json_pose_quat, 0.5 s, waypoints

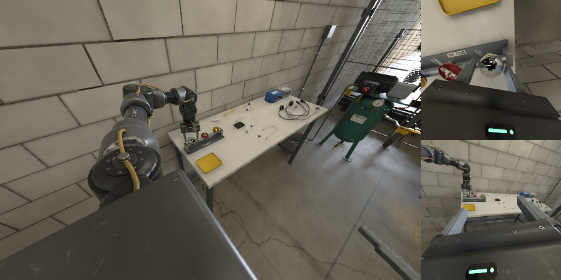R 414 -43 406, 31 95 -7, 88 -26 40, 110. L 393 679 84, 0 0 -100, -91 42 0, 62. Camera 100 69 660, 44 61 -66, 81 -58 0
{"right": {"position": [0.414, -0.043, 0.406], "rotation": [0.278, -0.493, -0.541, -0.623], "gripper": 0.110}, "left": {"position": [0.393, 0.679, 0.084], "rotation": [0.002, -0.539, 0.842, -0.001], "gripper": 0.062}}

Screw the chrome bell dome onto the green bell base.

{"left": {"rotation": [0.000, -0.242, 0.970, -0.001], "gripper": 0.049}}
